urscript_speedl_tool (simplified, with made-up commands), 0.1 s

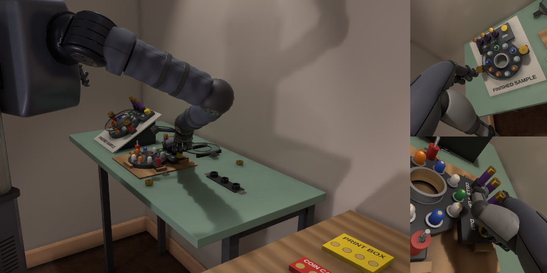R -99 506 1377, -3 99 17, -15 -17 97, 0, tips 55 91 68, 20 42 64, 5 40 64, -10 38 58, -24 37 54. L -518 252 1527, 0 100 0, -66 1 -76, 96, tips 15 12 123, 21 -106 124, 4 -106 125, -13 -107 122, -28 -104 102. Base. Camera 526, 0 29 96, 100 -1 0

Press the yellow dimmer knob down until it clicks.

right: speedl(in_tool([-0.002, -0.020, 0.043, 0.00, 0.00, 0.00]), a=5)
right: rq_move(255)
right: set_thumb([0.000, 0.000, 0.000])
right: set_index([0.000, 0.000, 0.000])
right: set_middle([0.000, 0.000, 0.000])
right: set_ring([0.000, 0.000, 0.000])
right: set_little([0.000, 0.000, 0.000])
left: speedl(in_tool([0.000, 0.000, 0.000, 0.00, 0.00, 0.00]), a=5)
left: rq_move(0)
left: set_thumb([0.000, 0.000, 0.000])
left: set_index([0.000, 0.000, 0.000])
left: set_middle([0.000, 0.000, 0.000])
left: set_ring([0.000, 0.000, 0.000])
left: set_little([0.000, 0.000, 0.000])
set_base([0.000, 0.000, 0.00])
